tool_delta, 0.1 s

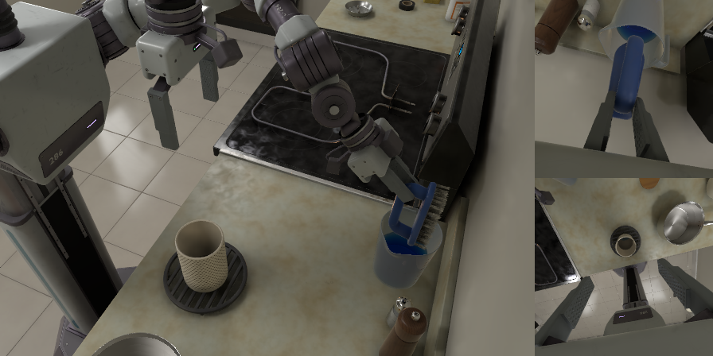R -107 396 489, 0 100 0, -40 0 -92, 104. L 263 605 525, 68 67 -31, 41 0 91, 26. Camera 853, 0 73 68, 100 0 0

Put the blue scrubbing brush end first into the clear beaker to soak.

R500500500500500500500 L525500522500500500475
